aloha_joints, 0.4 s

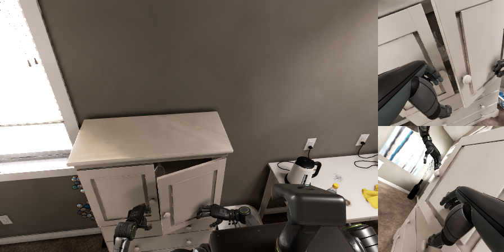R joints 22 -6 48 81 -58 -104, 600 70 822, 18 60 -78, 27 73 62, 90, tips 18 2 148, 25 110 150, 4 109 149, -15 110 145, -32 109 129. L joints -5 38 114 43 -52 16, 544 398 993, 21 -29 -93, -98 0 -22, 69, tips 18 -12 148, 25 -99 149, 5 -99 149, -15 -99 144, -33 -102 130. Torso joints 934. Camera -192 285 2140, 80 -11 -59, -13 -99 1
[-0.086, 0.663, 1.982, 0.750, -0.900, 0.280, 0.60, 0.018, -0.012, 0.148, 0.025, -0.099, 0.149, 0.005, -0.099, 0.149, -0.015, -0.099, 0.144, -0.033, -0.102, 0.130, 0.391, -0.110, 0.829, 1.412, -1.020, -1.821, 0.79, 0.018, 0.002, 0.148, 0.025, 0.110, 0.150, 0.004, 0.109, 0.149, -0.015, 0.110, 0.145, -0.032, 0.109, 0.129, 0.934]

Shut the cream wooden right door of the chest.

[-0.086, 0.664, 1.981, 0.750, -0.900, 0.280, 0.60, 0.017, -0.012, 0.148, 0.025, -0.098, 0.149, 0.005, -0.099, 0.149, -0.015, -0.099, 0.144, -0.033, -0.102, 0.130, 0.450, -0.117, 0.700, 1.533, -0.948, -1.935, 0.79, 0.018, 0.002, 0.148, 0.025, 0.110, 0.149, 0.004, 0.110, 0.149, -0.015, 0.110, 0.145, -0.033, 0.111, 0.128, 0.934]
